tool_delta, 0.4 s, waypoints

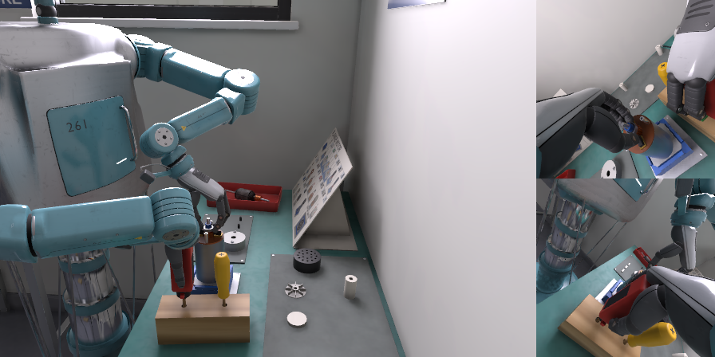R -166 469 645, 0 100 6, -5 -6 100, 43, tips 15 17 125, 24 75 126, 7 74 126. L -131 437 775, 0 100 0, -100 0 5, 19, tips 15 -28 124, 23 -63 125, 6 -61 125. Base. Camera 619, 1 38 93, 100 -1 0

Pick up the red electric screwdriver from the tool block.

R500500500500500500479t503530492i499487497m499488495 L500500500500500500535t500519500i500480500m500478500 B500500500
